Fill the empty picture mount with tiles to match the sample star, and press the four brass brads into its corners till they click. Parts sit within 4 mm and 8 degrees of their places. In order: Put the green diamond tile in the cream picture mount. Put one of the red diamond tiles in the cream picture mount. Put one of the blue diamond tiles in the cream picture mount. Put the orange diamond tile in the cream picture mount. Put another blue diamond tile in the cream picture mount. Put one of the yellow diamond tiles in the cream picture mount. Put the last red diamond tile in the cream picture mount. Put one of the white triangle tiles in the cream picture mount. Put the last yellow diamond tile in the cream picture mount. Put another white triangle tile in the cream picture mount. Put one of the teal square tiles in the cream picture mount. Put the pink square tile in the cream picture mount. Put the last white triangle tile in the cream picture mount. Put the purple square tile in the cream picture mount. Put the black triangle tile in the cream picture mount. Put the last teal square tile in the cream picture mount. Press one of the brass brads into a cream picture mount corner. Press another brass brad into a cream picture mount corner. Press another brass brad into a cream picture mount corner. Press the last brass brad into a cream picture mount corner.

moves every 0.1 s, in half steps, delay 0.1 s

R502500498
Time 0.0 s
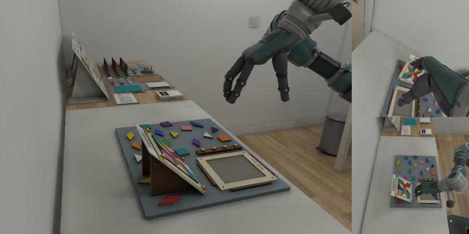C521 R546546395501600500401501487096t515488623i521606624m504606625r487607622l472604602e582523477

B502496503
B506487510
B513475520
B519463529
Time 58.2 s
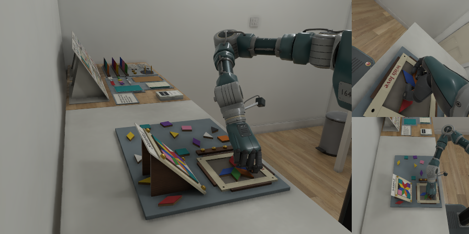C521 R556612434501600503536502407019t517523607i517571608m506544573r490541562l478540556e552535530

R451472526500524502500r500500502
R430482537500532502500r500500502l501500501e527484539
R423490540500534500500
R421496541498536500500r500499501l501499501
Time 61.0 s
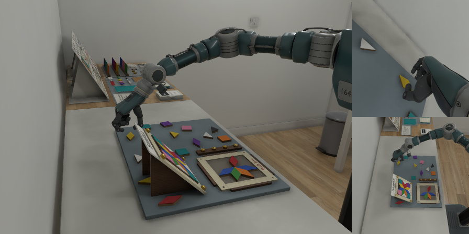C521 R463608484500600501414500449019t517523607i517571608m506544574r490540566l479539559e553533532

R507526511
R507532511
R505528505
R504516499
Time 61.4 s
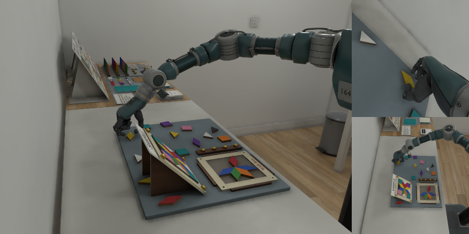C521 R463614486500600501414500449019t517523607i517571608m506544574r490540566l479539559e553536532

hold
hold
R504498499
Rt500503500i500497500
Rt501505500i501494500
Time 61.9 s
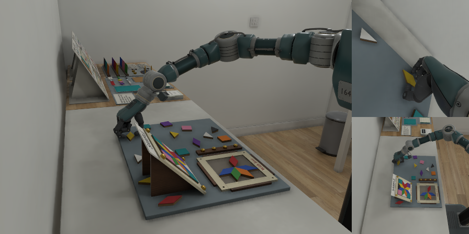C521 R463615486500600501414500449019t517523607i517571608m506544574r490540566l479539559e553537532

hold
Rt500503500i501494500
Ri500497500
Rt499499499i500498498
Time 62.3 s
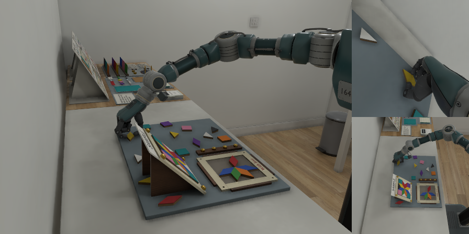C521 R463615486500600501414500449012t517527607i518565609m506544574r490540566l479539559e553537532

Rt500501498i501496497m500500497r500500497l500500498
Ri501497498
R504496499t501504499i501496499m500500497r500500497l501500497
R505480497m500500497r500500497
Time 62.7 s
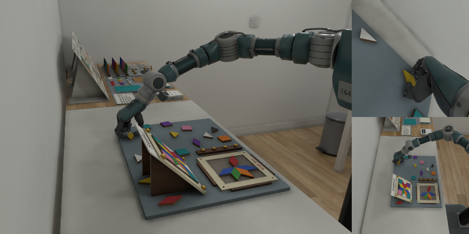C521 R463615487500600501414500449012t517527606i518564607m506544571r490540563l479539557e553537532

R513462493500496500500m500500497r500500497l501501498e504478507
R537456481500484500500m500500497r500500497l500500498e513478520
R564460465502470500500
R582476456502462500500m500500497r500501498l500500498
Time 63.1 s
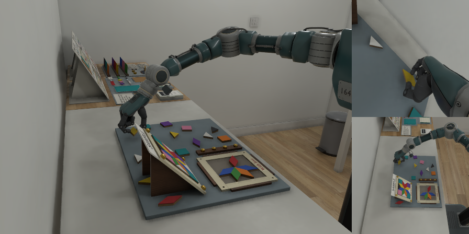C521 R468608484500600501419500442011t518528607i518564608m507544567r490540560l479540554e555533535

R591490450500458500500
R593498448500456500500
R595500447500456500500m500501499r499501499l500501499
R595502447500456498500
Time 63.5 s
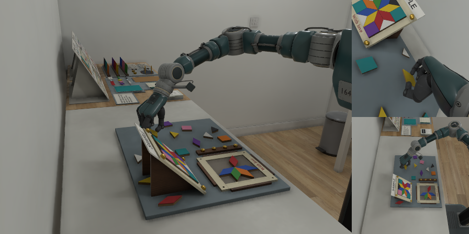C521 R487606473499600502441501419011t518528607i518564608m507544565r490541558l479540553e561532542

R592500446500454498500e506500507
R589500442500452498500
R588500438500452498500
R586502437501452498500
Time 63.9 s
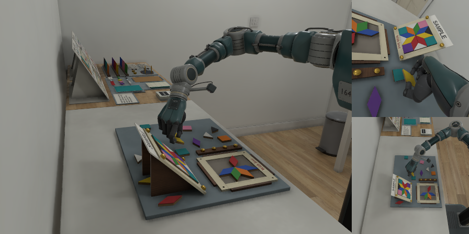C521 R506606461499600501472501404012t518528607i518564608m506545564r490542558l478541552e563533543

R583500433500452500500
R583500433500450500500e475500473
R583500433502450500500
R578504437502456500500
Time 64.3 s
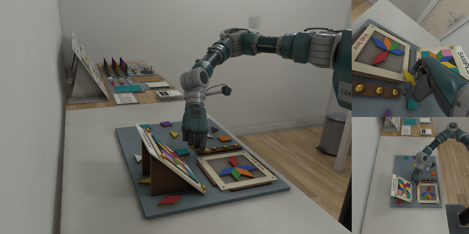C521 R522607449499600501504501400012t518528607i518564608m506545564r490542558l478541552e558534539

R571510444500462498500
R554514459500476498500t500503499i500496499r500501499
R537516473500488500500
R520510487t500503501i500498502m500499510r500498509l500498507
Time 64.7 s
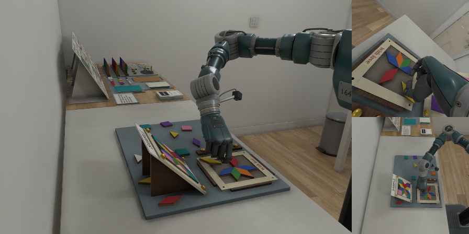C521 R537609436500600502532502405005t518531605i519559606m506545564r490542557l478541552e553536531

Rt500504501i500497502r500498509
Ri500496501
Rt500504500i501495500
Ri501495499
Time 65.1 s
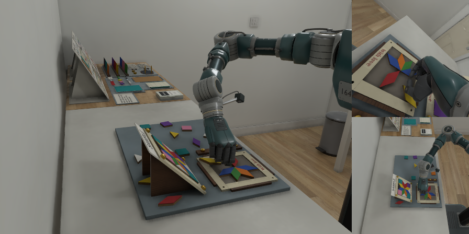C521 R539610435499600501533501406000t518535606i519555608m507543574r490540566l478539559e552536530

Rt499503500i500497500
Rt500497500i499508500
R504500499t500490500i498514500
Rt500488500i498517500
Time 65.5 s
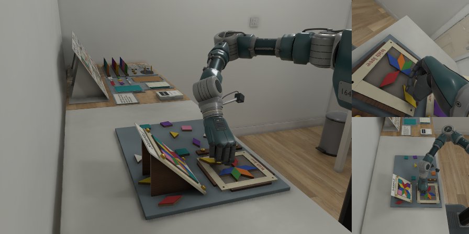C521 R539610435499600501533501406000t518536606i519556608m507544574r490540566l478539559e552536530

Rt499490501
hold
Rt500497500
R501494498
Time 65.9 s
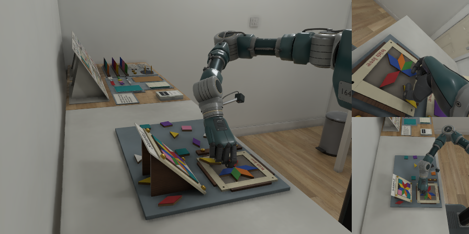C521 R539610435499600501533501406018t517524607i517570608m507544574r490540566l478539559e552536530

R502482500
R497470503499502502500
R485466514497510507500
R474474522494518510500
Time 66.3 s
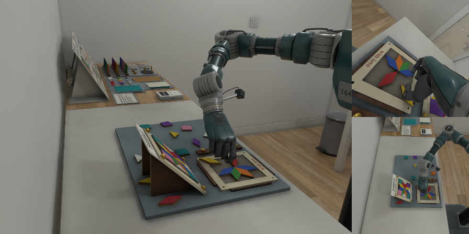C521 R538606436498600500532501405019t517523606i517570608m507544574r490540566l478539559e553535531

R469490526492522510500
R470508523494520510500
R481520515497512507500
R493522506
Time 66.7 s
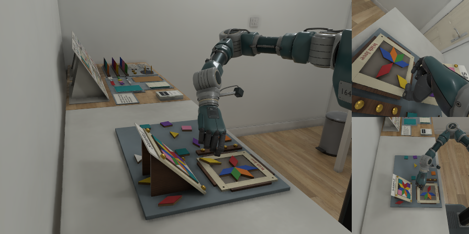C521 R531605441491600497518498402019t517523606i517570608m507544574r490540566l478539559e558534538

R500514500500502502500
hold
hold
R502512501
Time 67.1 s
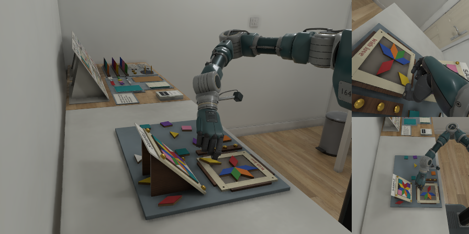C521 R530607442490599497516499401019t517523606i517570608m507544574r490540566l478539559e558536538

R502524501
R504528501
R504524501e497504495
R504514499
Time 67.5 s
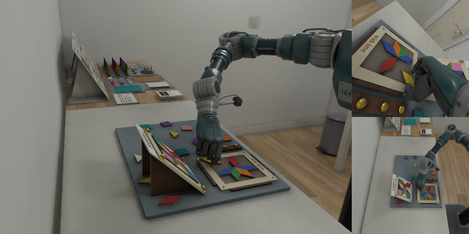C521 R530613442490599497516499401019t517523606i517570608m507544574r490540566l478539559e558537538

hold
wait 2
Rt500505500i501495500
hold
Ri500495500
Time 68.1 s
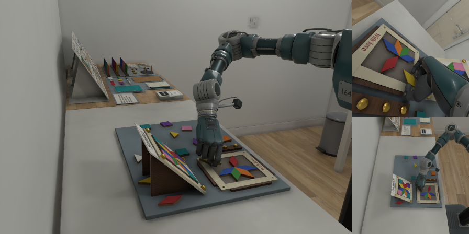C521 R530614442490599497516499401017t517524606i517569608m507544574r490540566l478539559e557537538

Rt500502500i500495500
Rt499497500i500497500
Rt500499499i501498499m500500499r500500499
Rt500502499i500497498m500500497r500500497l501501498
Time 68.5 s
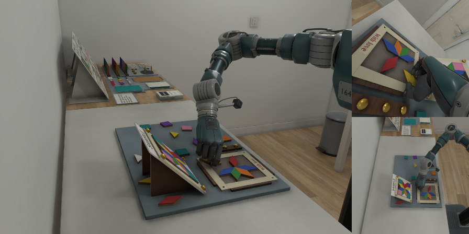C521 R530614442490599497516499401012t517527607i517565608m507544574r490540566l478539559e557537538

Ri500498498
R504492499t500504499i500496499m500500497r500500497l501501497
R503476497m500500497r500500497
R510462491501494498500i501495498m500500497l500500498
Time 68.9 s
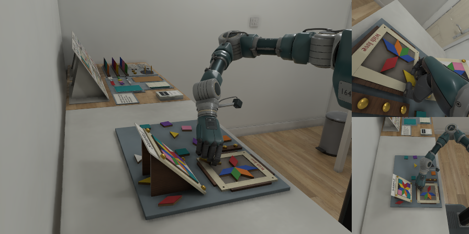C521 R530613442490599497516499401012t517527607i518564608m507544571r490540563l479540557e558537538

R523456482503486493500m500500497r500500497l500500498
R533468474506482490500
R538494469507478488500i501495498m500500497r500501498l500501498
R531514472506482490500
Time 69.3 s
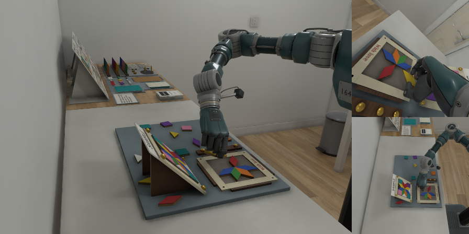C521 R535605439494600498525500403011t517528607i518564608m507544567r490540560l479540554e556535536

R519526485503490493500
R509522496m500501499r500501499l500500499
R504510499
hold
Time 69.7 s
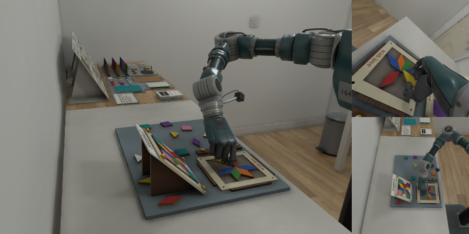C521 R539609435500600501533501406011t517528607i518564608m507544565r490541558l478541553e552537531

hold
hold
R500506500507500494500
R500512500512502491500e484492475
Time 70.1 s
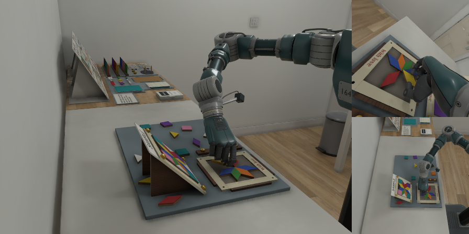C521 R539610436500600501533501406012t517528607i518564608m507545564r490542558l478541552e552537531

R500512498509502494500e490496484
R501508498503500497500
R504506499
R504504499
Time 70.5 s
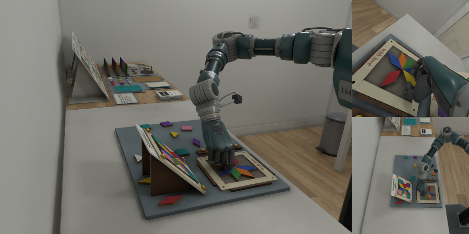C521 R539612436505600507533504406012t517528607i518564608m507545564r490542558l478541552e550537527

R503500497
R505500497
hold
hold
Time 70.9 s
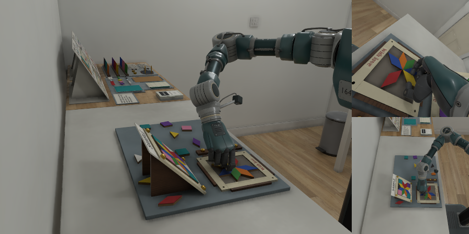C521 R539613435505600507533504406012t517528607i518564608m507545564r490542558l478541552e550537527

hold
R501500498
hold
hold
R504500499
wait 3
Rt499501499i500497499
Rt500499500i500499500
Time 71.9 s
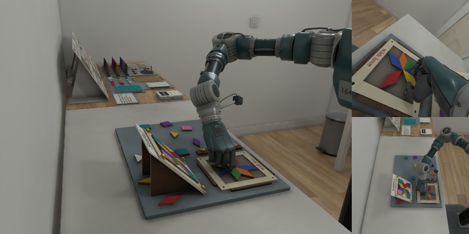C521 R539613435505600506533504406012t517528607i518564608m507545564r490542558l478541552e550537527

Ri500501500
Rt500498500i500502500
Rt500497500i500503500
Rt500497500i500504500
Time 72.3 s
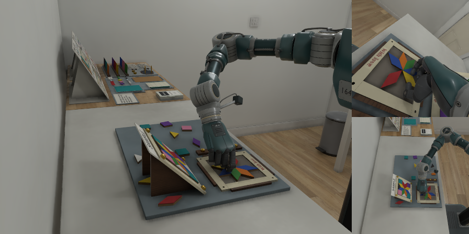C521 R539613435505600507533504406013t517526607i518565608m507545564r490542558l478541552e550537527

Rt499496500i499508500m500499504r500500502l500499502
Ri499508500m500500506l500499504
Rm500500506r500497504l500499503
Ri499503499m500500505r500497504
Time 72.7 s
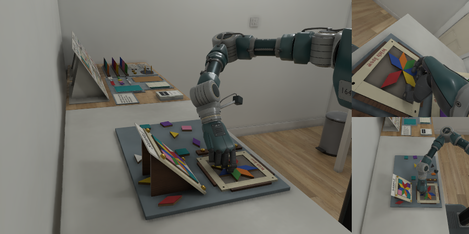C521 R539613435505600506533504406022t516522607i517573608m507544569r490542560l478540555e550537527

R502496500m500499504l501500502
R502492500i499499500r500500502
R502490500i500497500
R504490499r500501501l500500502
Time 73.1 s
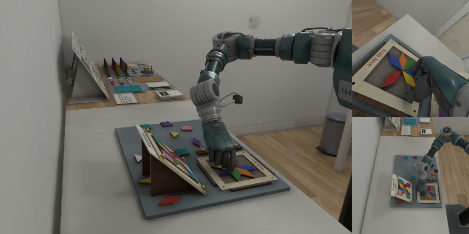C521 R539612435505600506533504406023t516521607i516574607m507543574r490539564l479540557e550537527

R497486486500506502500i500498500r500501501
R484484467499516504500r500501501
R480482447499528513500r500501501
R480480433495536524500
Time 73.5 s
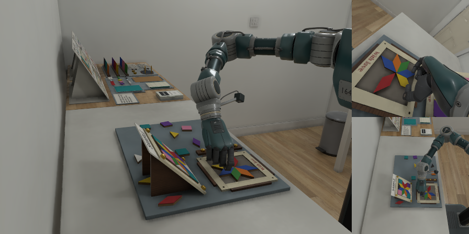C521 R536609431503600506525505403021t516521607i517572607m507543574r490540565l478540559e549536526

R485478427495538532500r500500501e478460460
R490478429497538533500e475470446
R489478427498538535500
R480480421501540539500
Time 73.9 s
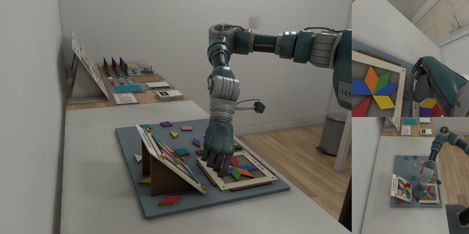C521 R532606418485599506499506400021t516521607i517572607m507543574r490540566l478540559e544529516

R469482411506542542500
R457486405508540541500
R448492407509536539500
R439498416510530535500e498510369
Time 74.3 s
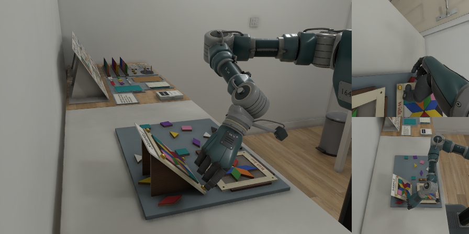C521 R522601397458589520465504407021t516521607i517572607m507543574r490540566l478540559e538533493

R432504421509522531500e508510383
R423512434508516527500e513514398
R415522452510514524500
R414528483509508521500
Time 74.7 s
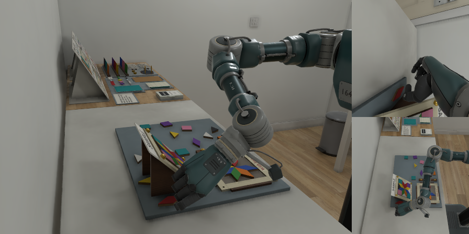C521 R505603382445576534449502414021t516521607i517572607m507543574r490540566l478540559e539535468

R422536516506500517500
R442530532505496513500
R465522533507496511500
R482510521
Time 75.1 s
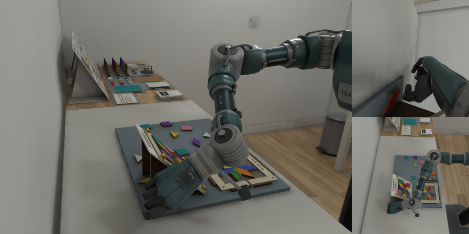C521 R491609384438569538448501414021t516521607i517572607m507543574r490540566l478540559e540540464

hold
hold
hold
R497504505
R492508510
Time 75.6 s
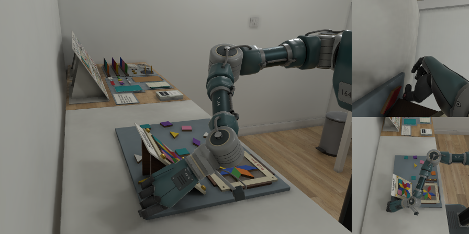C521 R489610387436567538449501414021t516521607i517572607m507543574r490540566l478540559e540541465

R491510514
R493510512e500500502
R497512507
R504512501
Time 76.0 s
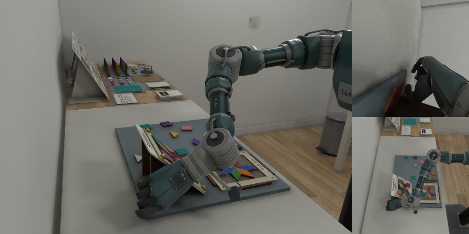C521 R486612390436567538449501414021t516521607i517572607m507543574r490540566l478540559e540542467

R511508493
R515502484
R517500477
R515500478
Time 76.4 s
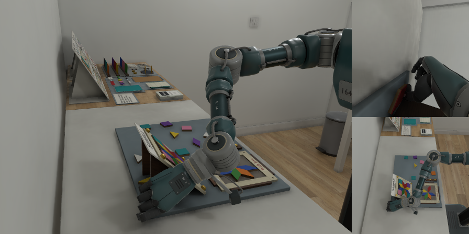C521 R488614389436567538449501414021t516521607i517572607m507543574r490540566l478540559e540543465

R511498487
hold
hold
hold
